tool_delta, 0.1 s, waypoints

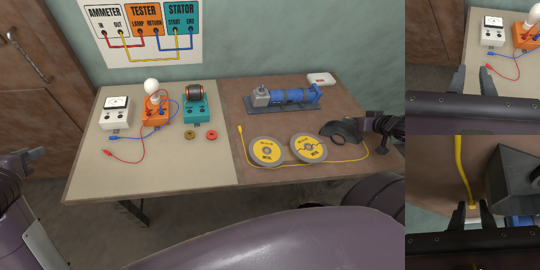R 595 581 493, -8 68 73, -99 0 -10, 24. L -409 391 230, -8 64 76, 99 -1 11, 24. Base. Head -21 54. Camera 597, 0 81 59, 100 0 0

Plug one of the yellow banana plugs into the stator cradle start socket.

R500500500500500500476 L500500500500500501500 B500500500
